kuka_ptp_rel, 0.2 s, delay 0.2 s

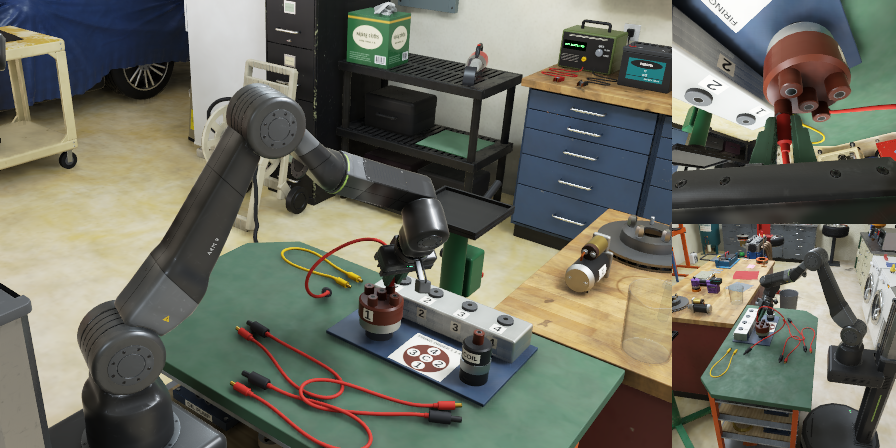R joints 22 44 69 39 65 -96, 628 -145 137, 31 49 -82, -85 53 0, 14. Torso joints 521. Base. Camera -503 -879 904, 71 56 -43, 63 -78 2

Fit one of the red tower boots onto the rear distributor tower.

PTP_REL {A1 0.03, A2 -0.02, A3 -0.07, A4 -0.03, A5 0.09, A6 0.04}
GRIP(27.5)
